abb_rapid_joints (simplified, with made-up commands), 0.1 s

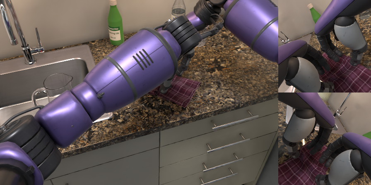R joints 57 2 -24 52 50 -78 -40, 943 -74 43, -8 7 -99, 51 86 2, 43, tips 26 47 218, 42 116 219, 11 116 219, -17 70 115, -37 69 105. L joints 61 6 -67 80 18 -94 88, 873 0 42, 6 -9 -99, -89 -46 -1, 42, tips 26 -48 217, 42 -116 219, 11 -116 219, -17 -70 116, -37 -69 104. Torso joints 586. Camera 113 202 713, 73 -13 -67, -21 -98 -4
T_ROB_R: MoveAbsJ [57.1,2.4,-23.8,51.9,50.2,-78.2,-39.6], v10, fine, tool0;
T_ROB_R: g_MoveTo 42.6;
T_ROB_R: Set_thumb [26.3,47.2,217.5];
T_ROB_R: Set_index [41.5,115.9,219.4];
T_ROB_R: Set_middle [10.7,116.2,219.0];
T_ROB_R: Set_ring [-17.3,70.4,115.4];
T_ROB_R: Set_little [-37.0,68.6,104.8];
T_ROB_L: MoveAbsJ [60.8,6.4,-67.3,79.7,17.9,-94.4,88.3], v10, fine, tool0;
T_ROB_L: g_MoveTo 41.8;
T_ROB_L: Set_thumb [26.1,-47.9,217.4];
T_ROB_L: Set_index [41.7,-115.6,219.1];
T_ROB_L: Set_middle [10.9,-116.3,218.9];
T_ROB_L: Set_ring [-17.1,-70.0,115.6];
T_ROB_L: Set_little [-36.9,-68.7,104.3];
Set_torso [586.2];

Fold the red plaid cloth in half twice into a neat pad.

T_ROB_R: MoveAbsJ [56.5,2.3,-23.8,51.1,50.2,-77.2,-40.5], v100, fine, tool0;
T_ROB_R: g_MoveTo 42.2;
T_ROB_R: Set_thumb [26.2,47.4,217.5];
T_ROB_R: Set_index [41.9,116.4,219.5];
T_ROB_R: Set_middle [10.8,117.0,218.7];
T_ROB_R: Set_ring [-17.4,70.4,115.6];
T_ROB_R: Set_little [-36.4,68.6,104.8];
T_ROB_L: MoveAbsJ [60.4,6.6,-68.4,79.4,17.8,-93.3,89.4], v100, fine, tool0;
T_ROB_L: g_MoveTo 42.0;
T_ROB_L: Set_thumb [26.1,-48.3,217.8];
T_ROB_L: Set_index [41.6,-116.1,220.0];
T_ROB_L: Set_middle [10.9,-116.8,219.2];
T_ROB_L: Set_ring [-17.1,-70.1,115.9];
T_ROB_L: Set_little [-36.5,-68.7,104.3];
